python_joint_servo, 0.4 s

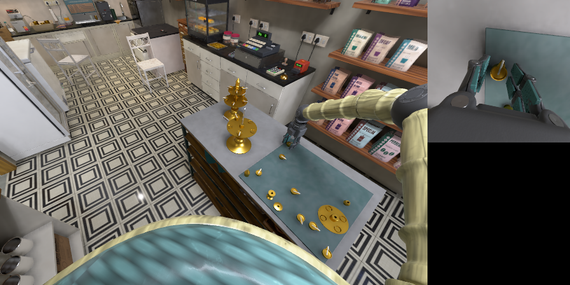R joints 103 10 28 65 138 49 69, 925 -147 897, 0 0 -100, -67 -75 0, 47. Torso joints 795. Base. Camera 123 30 1642, 62 26 -74, 39 -92 0
arm.servo_j([1.797, 0.181, 0.492, 1.128, 2.413, 0.847, 1.207])
arm.gripper.move(0.047)
torso.move(0.795)
base.move(0.000, 0.000, 0.000)

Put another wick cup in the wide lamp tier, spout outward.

arm.servo_j([1.796, 0.181, 0.494, 1.127, 2.411, 0.848, 1.200])
arm.gripper.move(0.026)
